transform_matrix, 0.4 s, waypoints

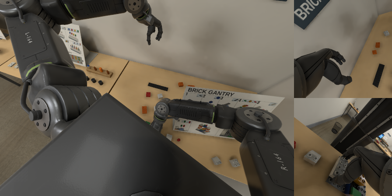R 211 55 817, 0 0 -100, -97 -23 0, 58, tips 13 4 105, 19 74 106, 5 75 105, -9 36 47, -18 35 42. L 511 310 1125, 0 0 -100, -98 18 0, 45, tips 12 -10 104, 20 -68 105, 5 -68 105, -8 -34 55, -18 -33 50. Base. Camera 105 42 1416, 38 29 -88, 61 -79 0
right matrix: 0.234 -0.972 0.004 0.211 -0.972 -0.234 -0.003 0.055 0.004 -0.003 -1.000 0.817; gripper: 0.058; thumb: 0.013 0.004 0.105; index: 0.019 0.074 0.106; middle: 0.005 0.075 0.105; ring: -0.009 0.036 0.047; little: -0.018 0.035 0.042
left matrix: -0.178 -0.984 -0.002 0.511 -0.984 0.178 -0.004 0.310 0.004 0.001 -1.000 1.125; gripper: 0.045; thumb: 0.012 -0.010 0.104; index: 0.020 -0.068 0.105; middle: 0.005 -0.068 0.105; ring: -0.008 -0.034 0.055; little: -0.018 -0.033 0.050
base: 0.000 0.000 0.000

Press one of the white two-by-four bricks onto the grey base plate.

right matrix: 0.225 -0.974 -0.004 0.206 -0.974 -0.225 -0.010 0.057 0.009 0.006 -1.000 0.813; gripper: 0.043; thumb: 0.014 0.026 0.103; index: 0.019 0.063 0.106; middle: 0.005 0.063 0.104
left matrix: -0.178 -0.984 -0.002 0.511 -0.984 0.178 -0.003 0.311 0.004 0.001 -1.000 1.125; thumb: 0.012 -0.011 0.104; little: -0.017 -0.033 0.050
